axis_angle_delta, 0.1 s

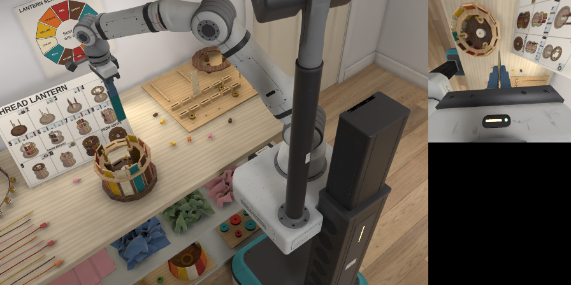R 528 393 315, 0 -1 -100, 100 9 0, 4. Base. Camera -518 619 1092, 61 -33 -72, -56 -83 -9

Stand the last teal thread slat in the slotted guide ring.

position: -0.8 5.1 -2.7; rotation: 0.99 -0.06 0.12 0.3; gripper: 0.0
